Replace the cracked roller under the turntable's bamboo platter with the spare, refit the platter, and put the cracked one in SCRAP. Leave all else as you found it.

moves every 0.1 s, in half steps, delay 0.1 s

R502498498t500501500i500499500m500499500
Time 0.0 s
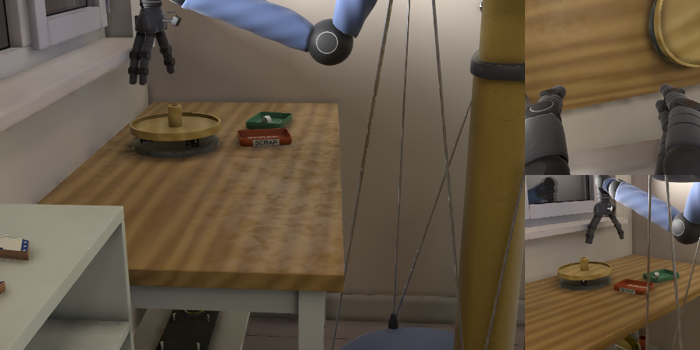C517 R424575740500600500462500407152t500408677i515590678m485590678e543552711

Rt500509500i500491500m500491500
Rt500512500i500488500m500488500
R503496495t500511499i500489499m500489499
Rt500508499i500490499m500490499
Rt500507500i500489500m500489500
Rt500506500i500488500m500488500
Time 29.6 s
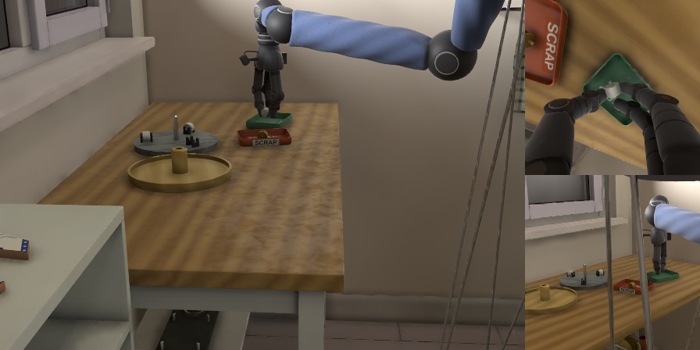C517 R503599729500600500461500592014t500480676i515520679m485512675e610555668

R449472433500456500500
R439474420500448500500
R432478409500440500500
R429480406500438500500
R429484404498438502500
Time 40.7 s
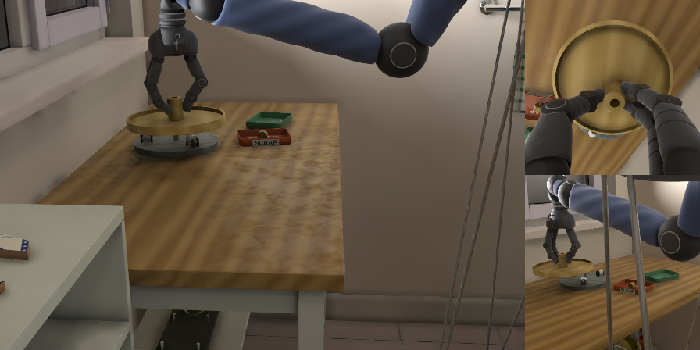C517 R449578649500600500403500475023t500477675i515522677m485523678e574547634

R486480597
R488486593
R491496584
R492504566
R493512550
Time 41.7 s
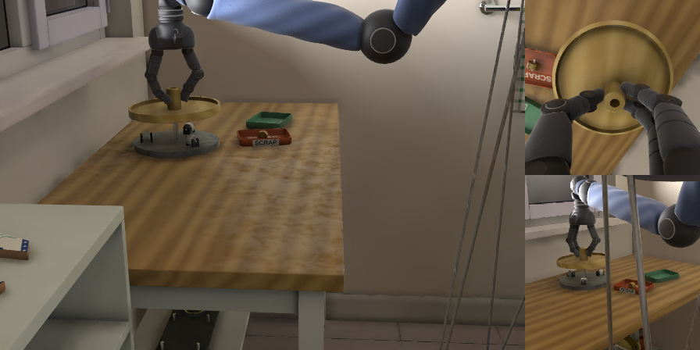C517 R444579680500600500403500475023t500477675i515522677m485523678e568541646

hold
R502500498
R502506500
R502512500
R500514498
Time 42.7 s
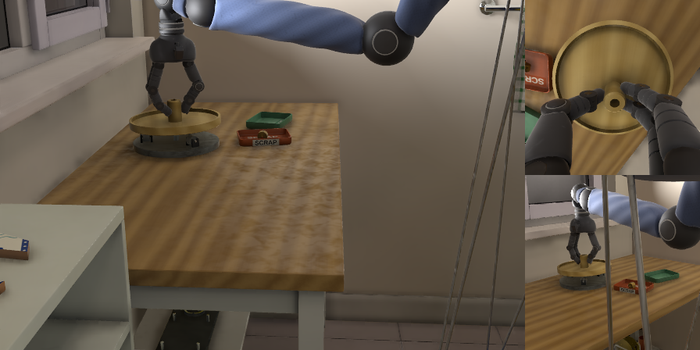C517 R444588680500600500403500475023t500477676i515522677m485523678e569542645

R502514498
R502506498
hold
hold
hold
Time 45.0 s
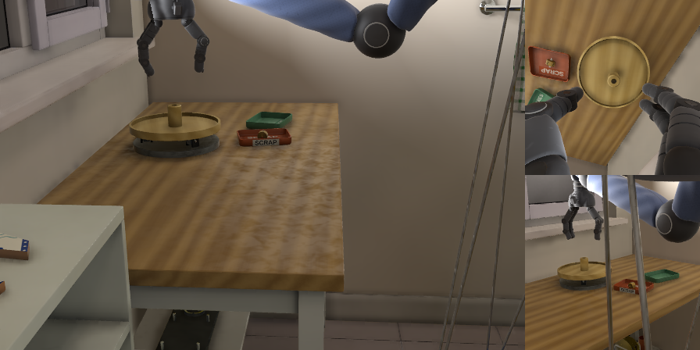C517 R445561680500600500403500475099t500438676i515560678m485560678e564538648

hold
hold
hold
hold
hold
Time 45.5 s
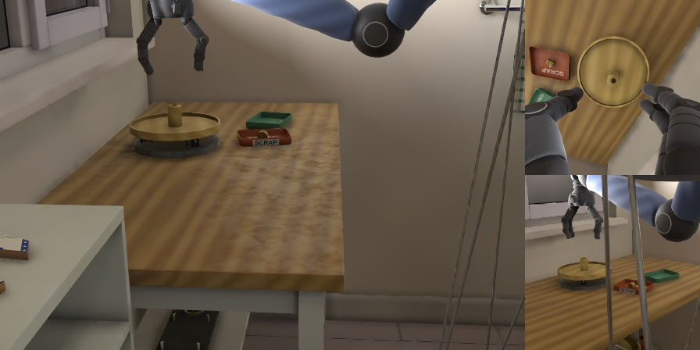C517 R444561680500600500403500475099t500438676i515560678m485560678e564538648

hold
hold
hold
hold
hold
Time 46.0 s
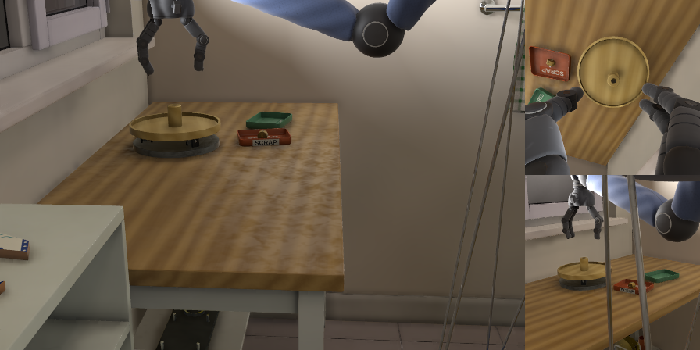C517 R444561680500600500403500475099t500438676i515560678m485560678e564538648

done
